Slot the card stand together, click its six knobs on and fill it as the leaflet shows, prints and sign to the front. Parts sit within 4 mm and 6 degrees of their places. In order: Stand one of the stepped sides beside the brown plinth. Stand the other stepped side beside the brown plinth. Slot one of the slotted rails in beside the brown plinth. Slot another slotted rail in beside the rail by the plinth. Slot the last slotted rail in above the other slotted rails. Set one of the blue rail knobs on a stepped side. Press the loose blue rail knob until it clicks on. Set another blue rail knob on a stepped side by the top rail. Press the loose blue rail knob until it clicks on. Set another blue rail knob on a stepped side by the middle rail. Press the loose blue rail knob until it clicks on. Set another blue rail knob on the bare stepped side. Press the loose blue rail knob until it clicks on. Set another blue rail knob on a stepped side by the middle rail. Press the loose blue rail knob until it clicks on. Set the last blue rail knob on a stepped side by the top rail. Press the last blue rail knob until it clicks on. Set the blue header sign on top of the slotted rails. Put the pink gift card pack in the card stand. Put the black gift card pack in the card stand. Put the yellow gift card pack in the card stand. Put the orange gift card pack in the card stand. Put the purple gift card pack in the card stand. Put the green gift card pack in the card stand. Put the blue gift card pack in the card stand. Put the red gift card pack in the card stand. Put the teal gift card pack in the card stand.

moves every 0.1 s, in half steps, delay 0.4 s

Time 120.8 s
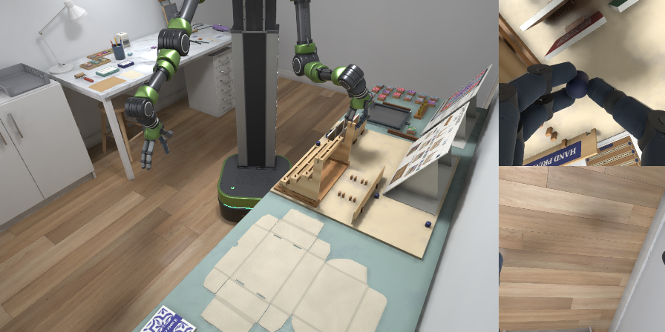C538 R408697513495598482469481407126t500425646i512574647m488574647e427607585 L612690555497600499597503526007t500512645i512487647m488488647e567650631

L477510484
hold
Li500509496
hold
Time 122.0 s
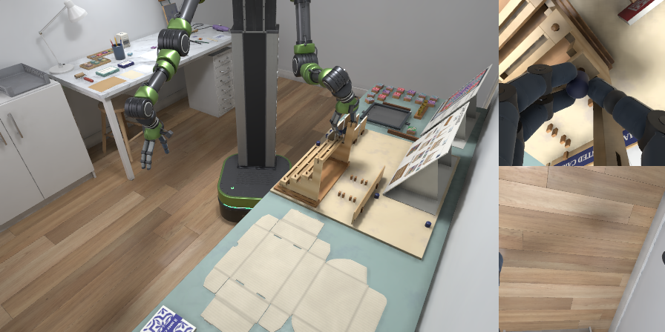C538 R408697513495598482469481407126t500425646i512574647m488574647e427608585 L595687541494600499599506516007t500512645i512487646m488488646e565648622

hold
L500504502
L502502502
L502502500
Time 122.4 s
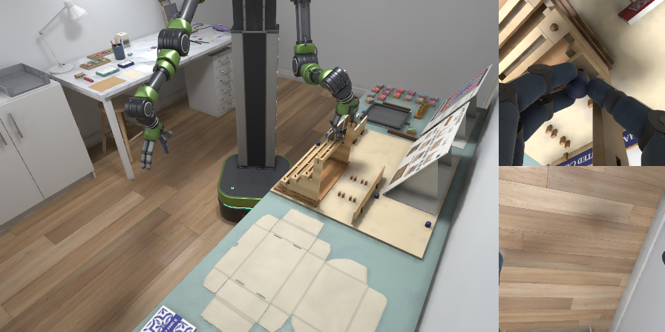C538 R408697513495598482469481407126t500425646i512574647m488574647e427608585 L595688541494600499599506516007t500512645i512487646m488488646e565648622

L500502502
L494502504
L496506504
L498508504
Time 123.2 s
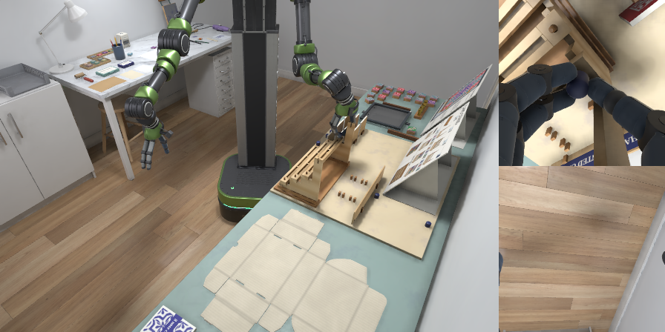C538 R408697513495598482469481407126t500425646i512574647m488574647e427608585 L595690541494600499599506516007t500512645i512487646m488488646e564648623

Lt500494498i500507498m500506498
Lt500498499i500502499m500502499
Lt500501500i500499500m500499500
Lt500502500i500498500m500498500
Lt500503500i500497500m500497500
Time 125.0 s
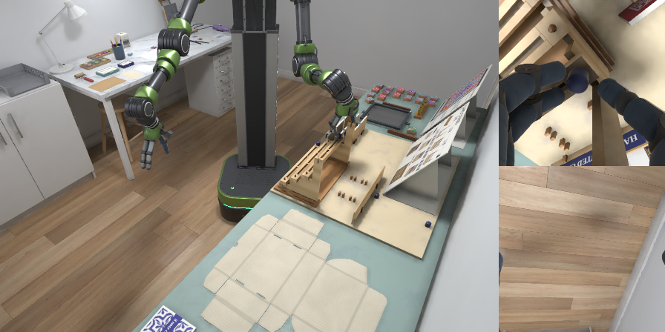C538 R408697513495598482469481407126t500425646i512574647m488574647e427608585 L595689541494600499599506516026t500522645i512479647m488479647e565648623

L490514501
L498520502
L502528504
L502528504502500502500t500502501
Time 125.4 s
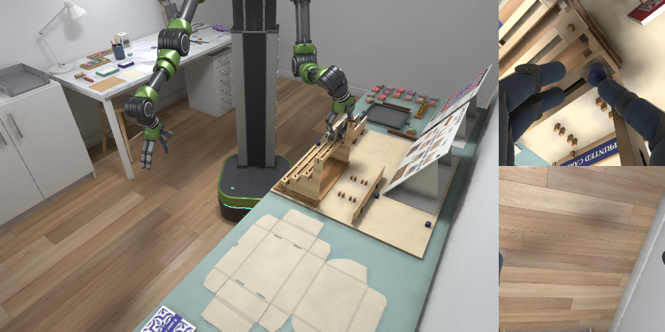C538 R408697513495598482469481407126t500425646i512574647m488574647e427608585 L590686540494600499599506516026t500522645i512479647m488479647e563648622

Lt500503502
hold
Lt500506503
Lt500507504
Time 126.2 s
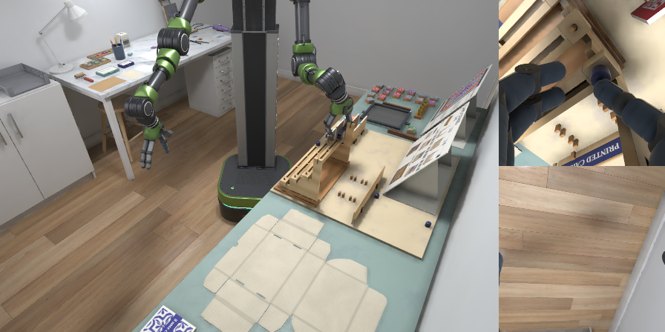C538 R408697514495598482469481407126t500425646i512574647m488574647e427607585 L589688540496600499599504516022t500518643i512479647m488479647e563648621

L501500512t500510504
L504480524500496504500t500511504
L511486557500488504500
L520500595500478500500
L524520624500470498500t500497498
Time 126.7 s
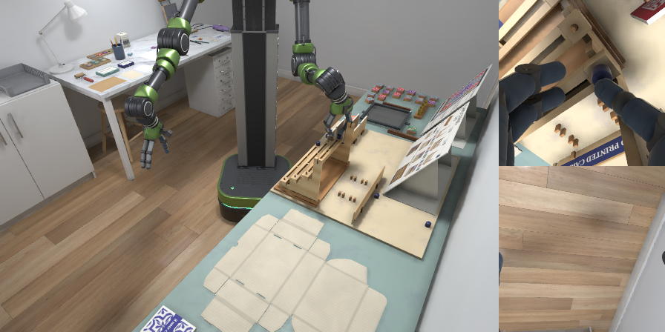C538 R408697514495598482469481407126t500425646i512574647m488574647e427607585 L589687540496600499599504516023t500519645i512479647m488479647e563648621

L525536638500468498500t500493497
L525544640502466498500
L527550638502466496500
L527552638504466496500
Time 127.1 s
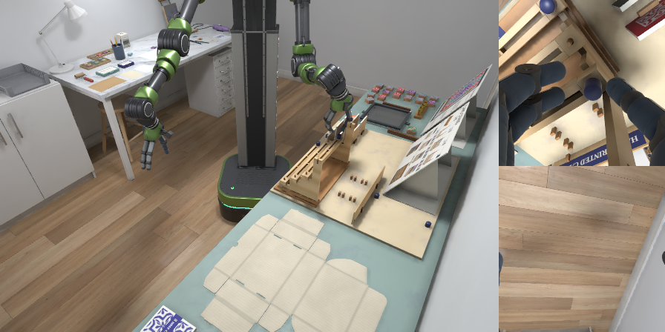C538 R408697513495598482469481407126t500425646i512574647m488574647e427608585 L590686546495600499598505521033t500529649i512479647m488479647e563649627

L527552638504466496500
L527552640504466496500
L527554636502468496500
L523564619502472496500
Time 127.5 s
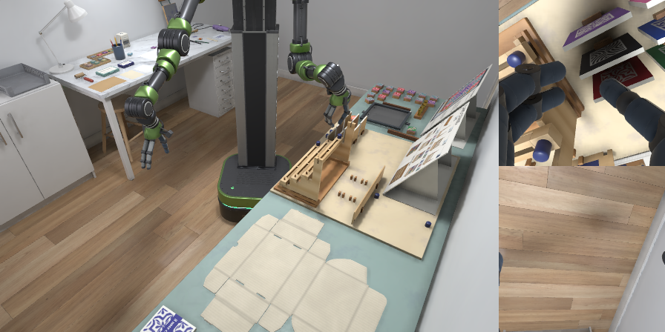C538 R408697514495598482469481407126t500425646i512574647m488574647e427608585 L594692568496600498592504538027t500523646i512479647m488479647e561653644

L518574595502478498500
L511576563502484498500
L507570538
L503548518
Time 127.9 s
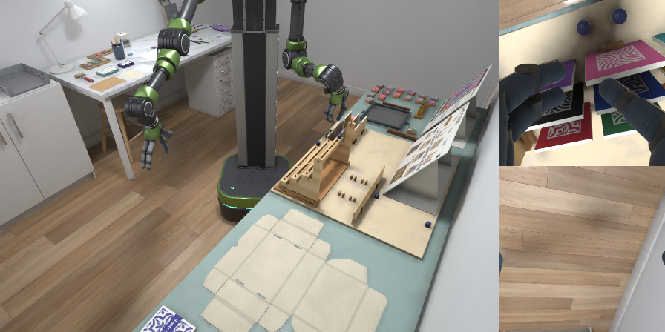C538 R408697513495598482469481407126t500425646i512574647m488574647e427607585 L599700589499600499584502555027t500523646i512479647m488479647e556653661

hold
hold
hold
hold
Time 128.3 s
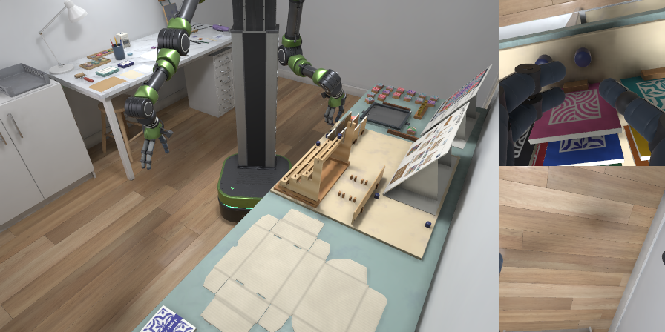C538 R408697514495598482469481407126t500425646i512574647m488574647e427607585 L601712601500600500578500563027t500523646i512479647m488479647e551651668

hold
hold
L500500500
L500502500
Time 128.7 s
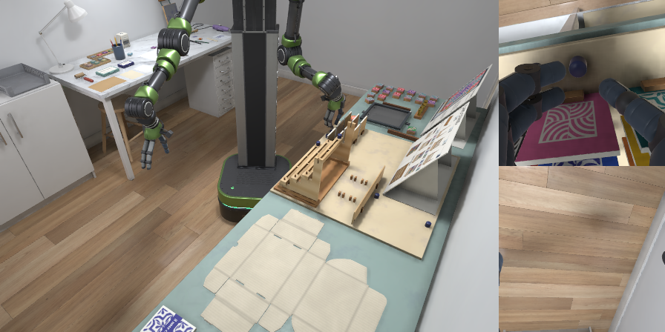C538 R408697514495598482469481407126t500425646i512574647m488574647e427607585 L601715602500600500577500563027t500523646i512479647m488479647e551651669

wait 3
L502512504
L505526508
L505536508
L502538506
L502534504
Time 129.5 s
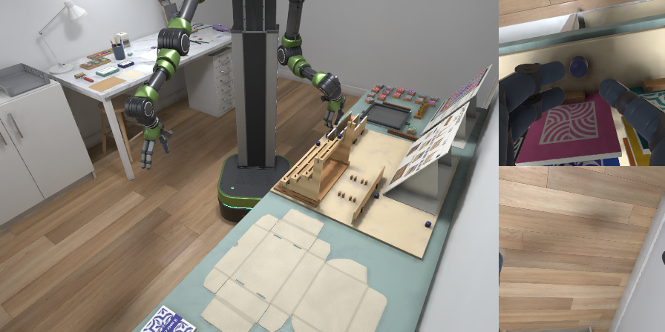C538 R408697513495598482469481407126t500425646i512574647m488574647e427607585 L601715602500600500577500563027t500523646i512479647m488479647e551651669

L502526502
L500516502
L500508502
hold
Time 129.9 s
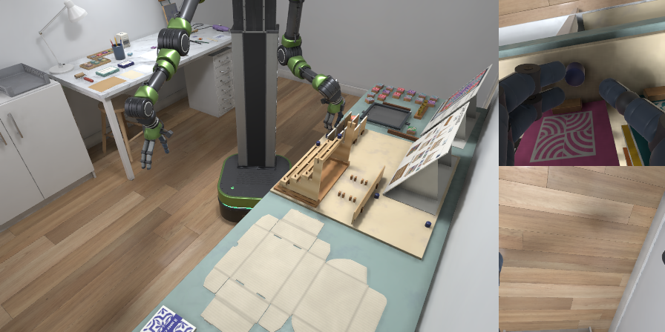C538 R408697514495598482469481407126t500425646i512574647m488574647e427607585 L602720602500600500577500563027t500523646i512479647m488479647e551651668

hold
L500500502
hold
Lt500495500i500504500m500504500
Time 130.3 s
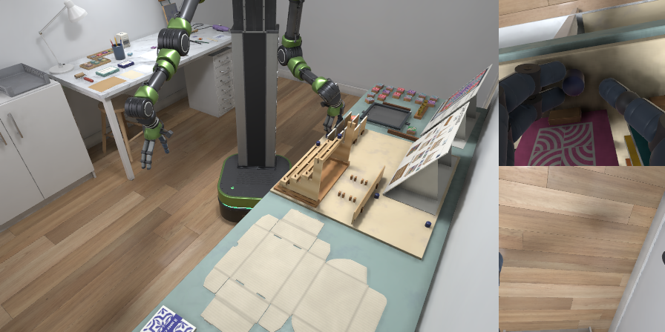C538 R408697513495598482469481407126t500425646i512574647m488574647e427607585 L602723602500600500577500563027t500523646i512479647m488479647e551652668

Lt500494500i500505500m500505500
Lt500494500i500505500m500505500
Lt500494500i500505500m500505500
Lt500494500i500505500m500505500
Lt500494500i500505500m500505500
Lt500499500i500505500m500505500
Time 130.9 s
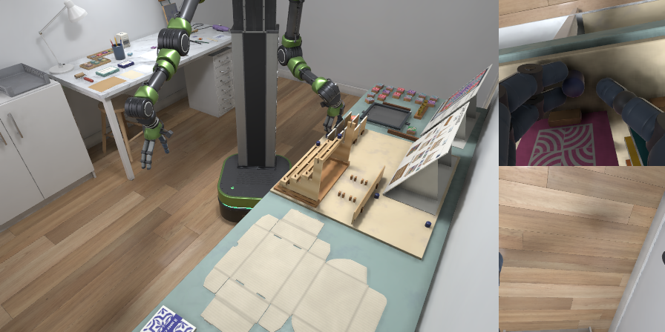C538 R408697514495598482469481407126t500425646i512574647m488574647e427607585 L602724602500600500577500563021t500519646i512481647m488482647e551652668

Lt500497498i500502499m500502499
Lt500493497i500504498m500504498
Lt500489495i500506497m500506497
L500496502i500507497m500507497
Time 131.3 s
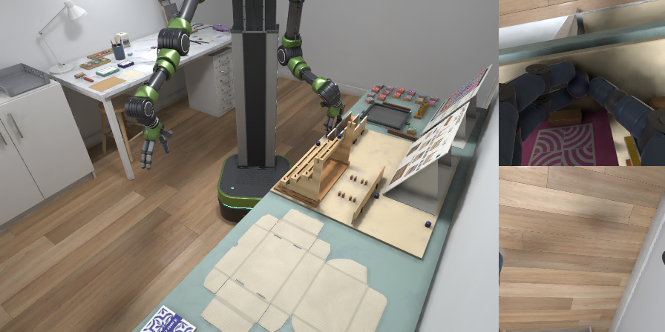C538 R408697514495598482469481407126t500425646i512574647m488574647e427607585 L602724602500600500577500563010t500513646i512486647m488487647e551652668

L500472500t500490496m500508497
L500440498i500508497
L497406490500502500500t500491497
L494386478498506500500
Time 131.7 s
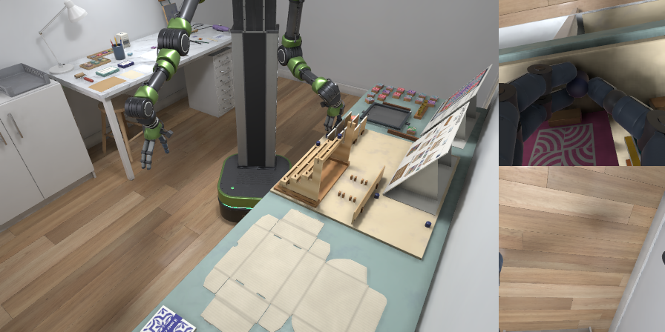C538 R408697514495598482469481407126t500425646i512574647m488574647e427607585 L602724602500600500577500563008t500512645i512487647m488487647e551652668

L484392449498514502500
L476410420498522502500
L467434392498530504500
L464452376498534504500
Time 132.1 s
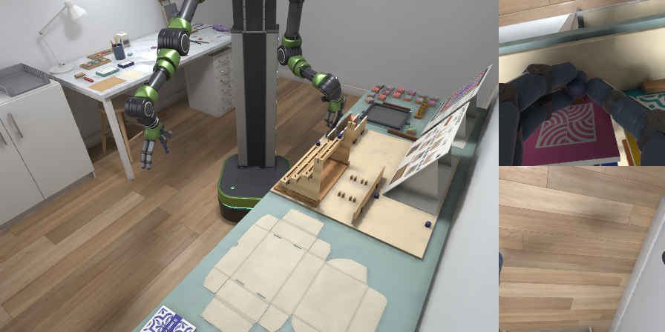C538 R408697514495598482469481407126t500425646i512574647m488574647e427607585 L602714602500600500578500563007t500512645i512487647m488487647e551651668

L461462369498538504500
L459466367498538504500
L457466365498538504500
L457468367496538506500
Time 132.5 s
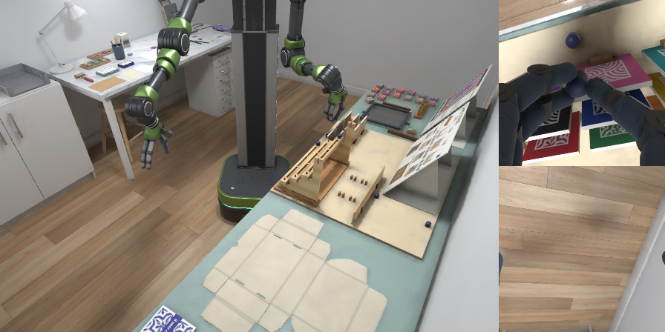C538 R408697514495598482469481407126t500425646i512574647m488574647e427607585 L598700589499600499585501553007t500512645i512487647m488487647e555652663

L460472375496536506500
L465480386498532504500
L473500414498524504500
L483516443498516502500
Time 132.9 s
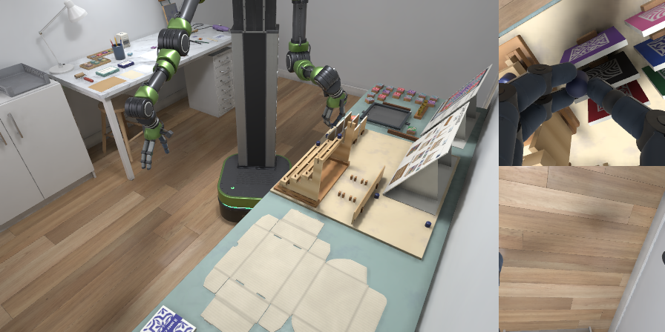C538 R408697513495598482469481407126t500425646i512574647m488574647e427607585 L592695568497600499594503535007t500511645i512487647m488487647e560653648

L490520471
hold
hold
hold
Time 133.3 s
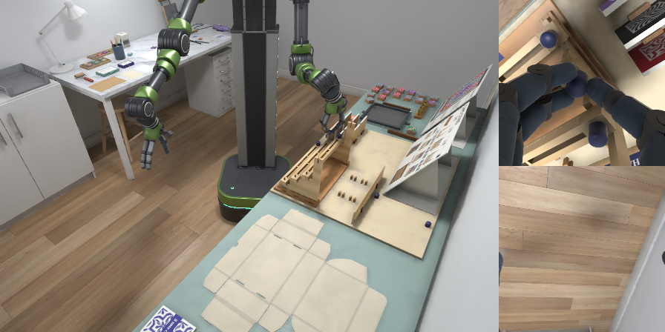C538 R408697513495598482469481407126t500425646i512574647m488574647e427607585 L586693551495600500598505519007t500511645i512487647m488487647e561651633

hold
L502506502
L504510500498500502500
L504512502
L504510502
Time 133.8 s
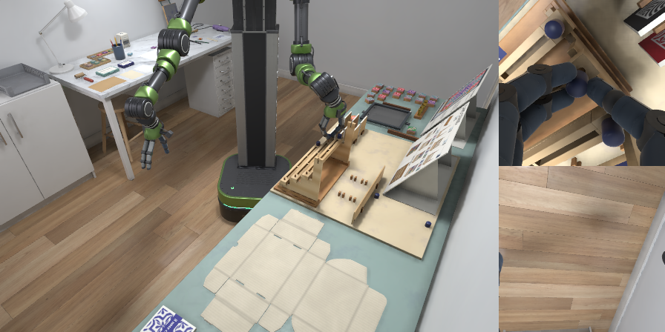C538 R408697513495598482469481407126t500425646i512574647m488574647e427608585 L585695548494600499598506516007t500511645i512487647m488487647e561650631

L502508502
hold
L502502500
L502502500
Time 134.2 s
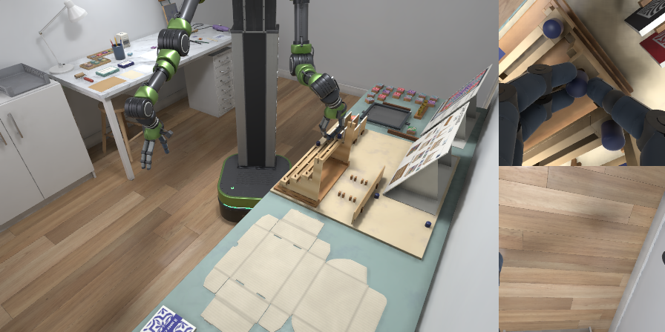C538 R408697513495598482469481407126t500425646i512574647m488574647e427608585 L586697548493600499598507516007t500512645i512487647m488487647e561651631

L500502502
L496502504
L496506504
L500508502
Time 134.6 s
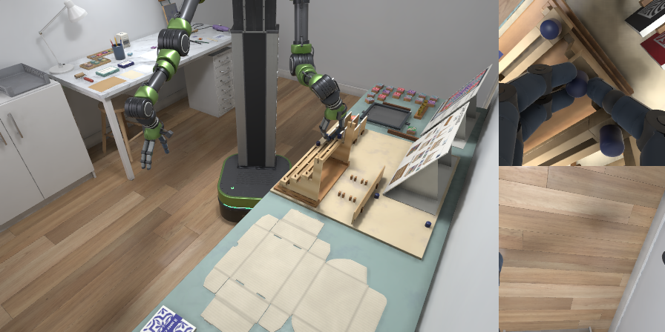C538 R408697513495598482469481407126t500425646i512574647m488574647e427608585 L586698548493600498598507516007t500511645i512487647m488487647e561651631

hold
hold
hold
hold
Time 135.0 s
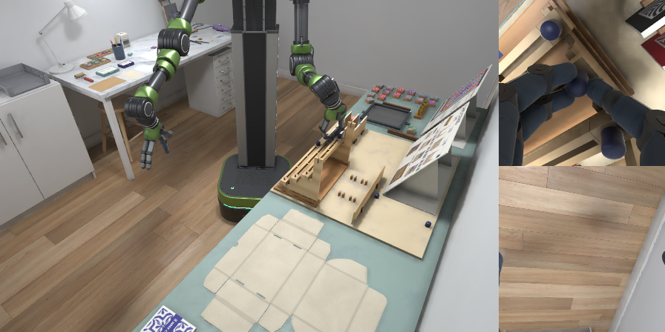C538 R408697513495598482469481407126t500425646i512574647m488574647e427607585 L586698548493600498598507516007t500511645i512487646m488487647e561651631

Lt500496498i500504498m500504498
Lt500501500i500501500m500501500
Lt500502500i500499500m500498500
Lt500502500i500497500m500497500
Lt500503500i500496500m500496500
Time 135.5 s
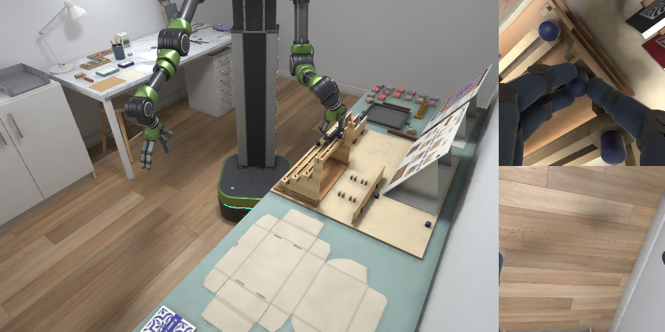C538 R408697513495598482469481407126t500425646i512574647m488574647e427608585 L586699548493600498598507516007t500511645i512487646m488487647e561651631

Lt500508500i500492500m500492500
Li500493500m500494500
Li500496500
Li500499500
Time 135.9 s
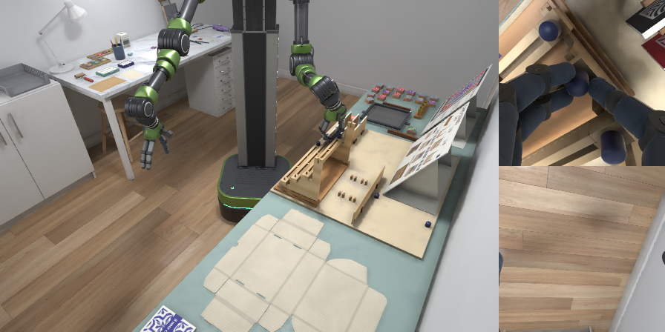C538 R408697513495598482469481407126t500425646i512574647m488574647e427608585 L586699548493600498598507516011t500514645i512486647m488486647e561651631

hold
L500492502
L500482502
L492474501
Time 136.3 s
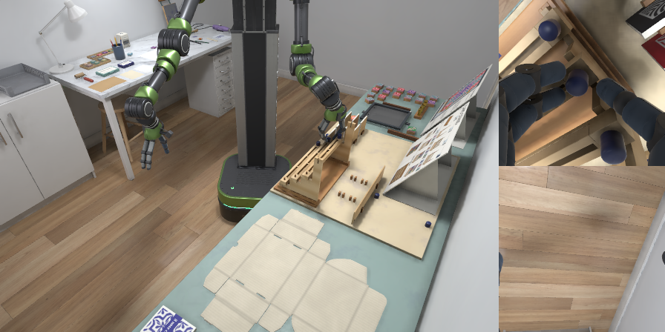C538 R408697513495598482469481407126t500425646i512574647m488574647e427608585 L586699548493600498598507516026t500522645i512479647m488479647e561651631

L476472498
L464478497
L461488495
L470500496
L484510499
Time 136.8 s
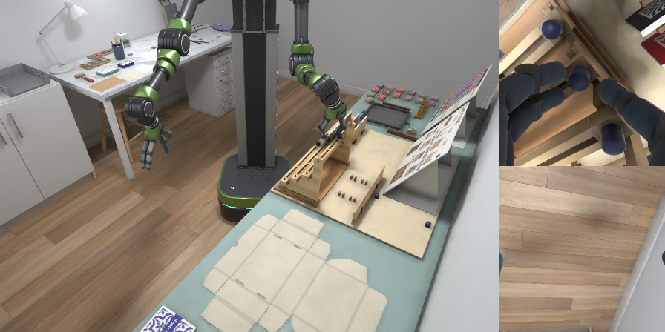C538 R408697513495598482469481407126t500425646i512574647m488574647e427608585 L585697548493600498598507516026t500522645i512479647m488479647e561651631

L496518500
L500528502
L502530504t500501501
L500528504t500502501
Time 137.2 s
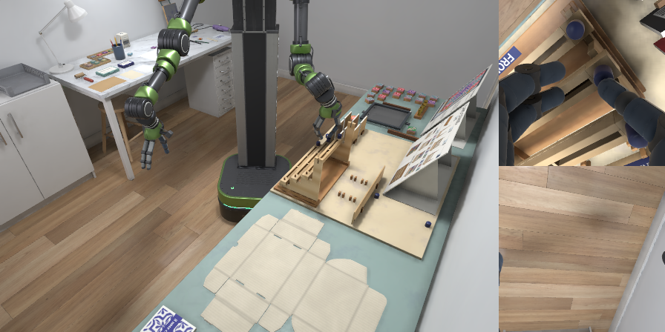C538 R408697513495598482469481407126t500425646i512574647m488574647e427608585 L580695547494600498598507516026t500522645i512479647m488479647e560650631

Lt500504502
L498526504t500505503
Lt500506504
Lt500507504
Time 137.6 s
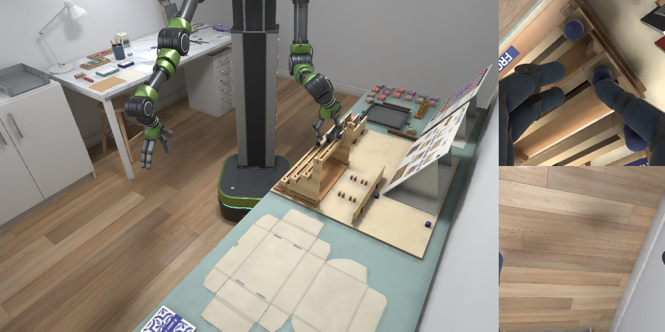C538 R408697514495598481469481407126t500425646i512574647m488574647e427607585 L580696546495600497598506517023t500519644i512479647m488479647e560650630

hold
Lt500508504
Lt500509505
L499512508t500510505
L501488514t500510505
L511476539502496504500t500510504
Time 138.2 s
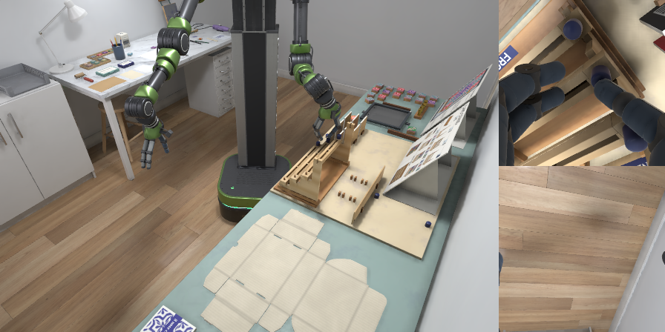C538 R408697514495598481469481407126t500425646i512574647m488574647e427607585 L580696546496600498598505517023t500519644i512479647m488479647e560650630

L526476574500488500500
L537482609500482498500t500501500
L543492633502480496500t500495498
L543504641502478496500t500494497
L543514641504478496500
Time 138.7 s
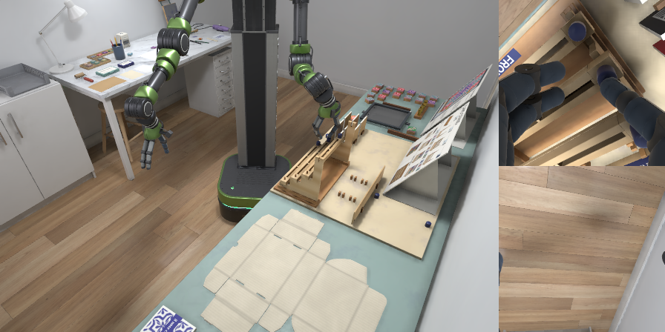C538 R408697514495598482469481407126t500425646i512574647m488574647e427607585 L580695548495600499598505517030t500526648i512479647m488479647e560651631

L543528635504478494500t500497499
L540548627504478494500
L535570608504482496500
L524588580502486496500
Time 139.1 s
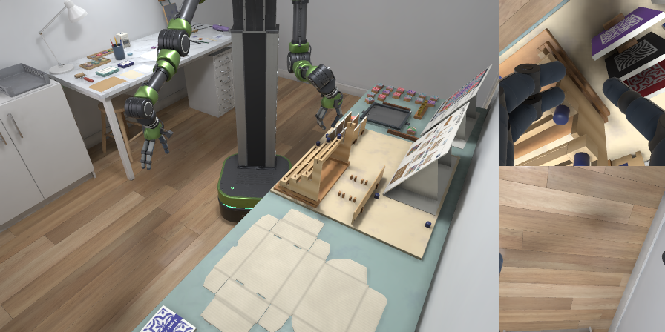C538 R408697513495598482469481407126t500425646i512574647m488574647e427608585 L586693566496600498596504527029t500525647i512479647m488479647e560653647

L516592553
L508584529
L505564516
hold
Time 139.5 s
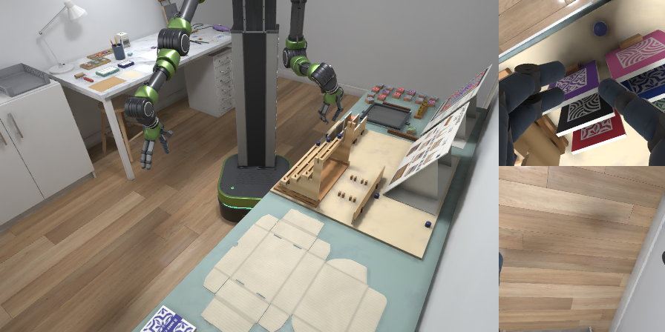C538 R408697513495598482469481407126t500425646i512574647m488574647e427607585 L593699586499600499593501538026t500522646i512479647m488479647e556652663

L500518504
hold
hold
hold
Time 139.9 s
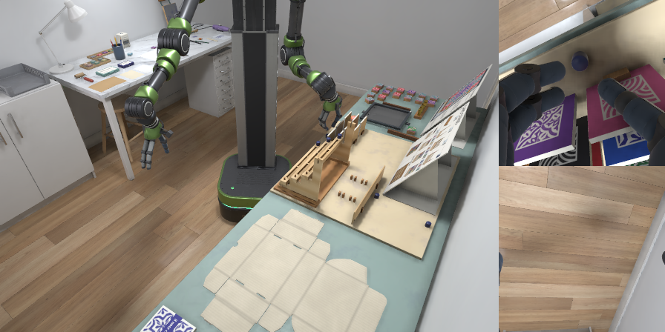C538 R408697514495598482469481407126t500425646i512574647m488574647e427607585 L595713592500600500591500541026t500522646i512479647m488479647e554652668

L504514502t500502500i500499500m500499500
L506528504500498500500
L506538504
L504540504
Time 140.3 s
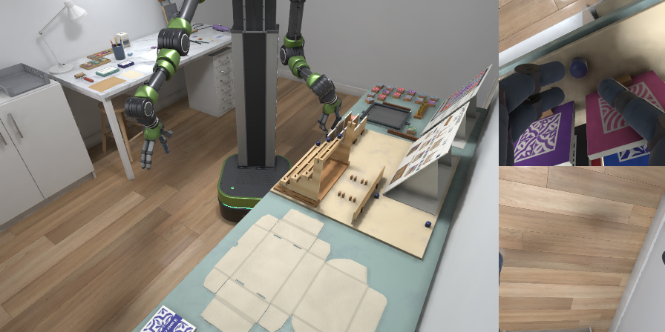C538 R408697513495598482469481407126t500425646i512574647m488574647e427607585 L595715593500600500591500541026t500522646i512479647m488479647e554652668

L502534502
L502528502
hold
hold
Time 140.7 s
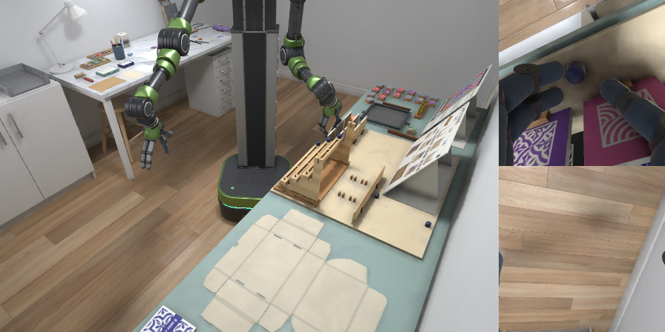C538 R408697513495598482469481407126t500425646i512574647m488574647e427607585 L595719593500600500591500542029t500524646i512478647m488478647e554652668

hold
hold
L500500502t500495500i500505500m500504500
Lt500494500m500505500
